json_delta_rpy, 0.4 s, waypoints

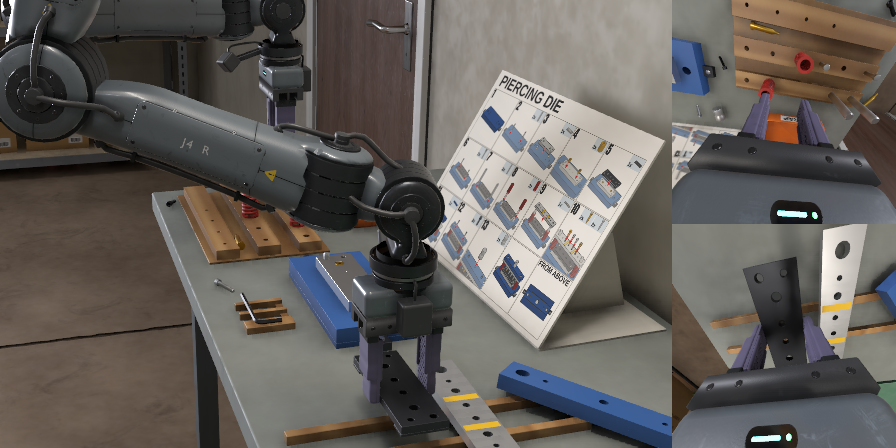R 296 -324 59, 1 0 -100, 100 0 1, 52. L 325 300 155, 0 0 -100, 0 100 0, 40. Base. Camera -58 -1219 605, 28 89 -35, 96 -29 1

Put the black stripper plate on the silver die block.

{"right": {"position": {"x": 22.0, "y": 150.7, "z": 19.9}, "rotation": {"roll": 0.0, "pitch": -0.1, "yaw": 0.0}, "grip": 0.44}, "left": {"position": {"x": 0.2, "y": 0.0, "z": 0.0}}, "base": {"forward": 0.0, "left": -0.1, "turn_left": 0.0}}
